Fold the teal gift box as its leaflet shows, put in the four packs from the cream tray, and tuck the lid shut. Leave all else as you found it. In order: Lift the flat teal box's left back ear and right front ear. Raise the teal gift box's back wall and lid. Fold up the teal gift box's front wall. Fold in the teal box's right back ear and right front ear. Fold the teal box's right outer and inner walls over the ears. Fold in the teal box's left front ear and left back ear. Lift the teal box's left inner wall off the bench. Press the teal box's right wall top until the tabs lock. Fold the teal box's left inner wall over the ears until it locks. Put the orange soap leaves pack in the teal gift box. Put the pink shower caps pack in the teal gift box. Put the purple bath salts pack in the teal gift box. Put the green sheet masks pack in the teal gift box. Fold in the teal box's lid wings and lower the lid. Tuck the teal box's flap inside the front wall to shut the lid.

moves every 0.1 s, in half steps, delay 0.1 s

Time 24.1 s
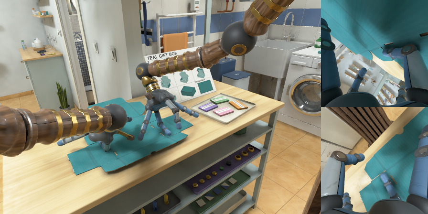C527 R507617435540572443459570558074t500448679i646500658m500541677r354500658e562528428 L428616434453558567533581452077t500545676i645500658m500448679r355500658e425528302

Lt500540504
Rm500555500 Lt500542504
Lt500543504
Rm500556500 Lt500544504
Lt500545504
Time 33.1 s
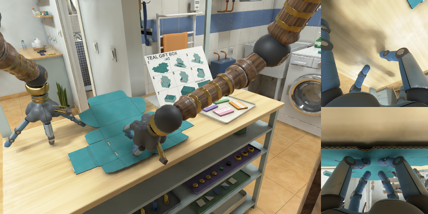C527 R472620423458567561415447499039t500471679i529498678m500530679r470500679e589537424 L376622436490599509557514419049t500534679i643499660m500465679r354500657e415499345

L540494499514504480500
Rt500501499i502504502 L545490503510504487500i506501495
Rt500502498i502506502 L547490502507504491500i506501495
R502512500500498502500t500502499i501507502 L540488501505502491500i505501495e494500481
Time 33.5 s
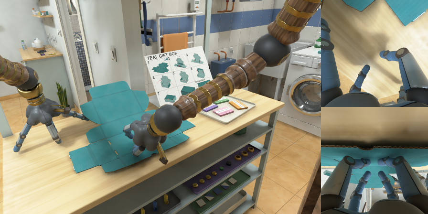C527 R473620423458567562415448499039t500471678i529499678m500530679r470500679e589537424 L384621436505598520556514419050t500535679i645500658m500465679r354500657e412502336

Rt500498502i504503503 L540488497505502493500
Rt500492505i508498504 L540486495505502493500i502501498
Rt500485507i512492504 L541488489
R500506500 L538486481498500498500
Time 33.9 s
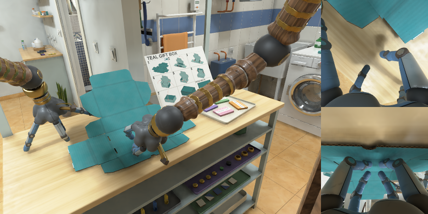C527 R473621423457566561415447498033t500477675i526505678m500530679r470500679e590537424 L393619436510597524556514418050t500535679i648500655m500465679r354500657e410503330

L537486469494500501500i500501500
L536486461491502505500e483486480
L537490457485510508500i499501501e485478494
Rt500493503i504497500 L537492457481518510500e489478511
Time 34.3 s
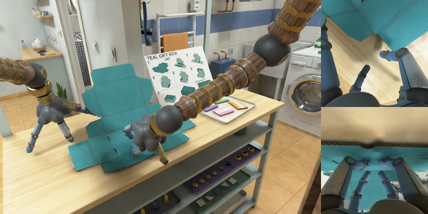C527 R473620423457566562415447498036t500474677i528502679m500530679r470500679e589537424 L400616430509597520557512418050t500535679i647500656m500465679r354500657e406501323

Rt500490504i505495500 L536500461479526511500e495478525
Rt500488505i507494501 L536506465477532513500e502482536
Rt500485506i509492503 L538512467482528514500e504490530
Rt500483506i510492504 L540516467486520516500e505496522
